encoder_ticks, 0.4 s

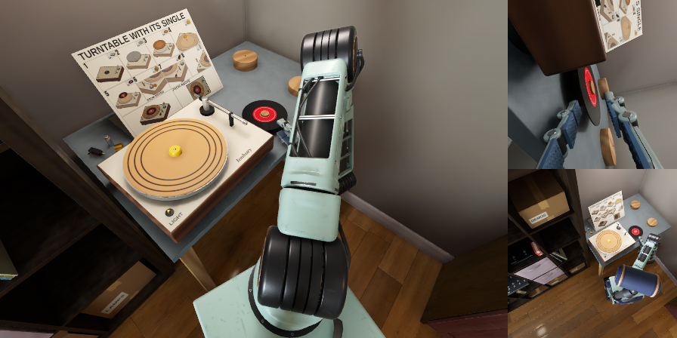R joints 40 64 -21 124 -50 -102 -83, 471 -291 849, 99 1 -12, 12 0 99, 40. Torso joints 314. Base. Head -29 53. Camera -16 99 1442, 52 -29 -80, -49 -87 0
2499,2782,1811,3456,1474,889,1102,40,314,0,0,2048,1714,2654

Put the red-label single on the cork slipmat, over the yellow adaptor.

2481,2779,1832,3425,1504,926,1121,40,314,0,0,2048,1714,2654
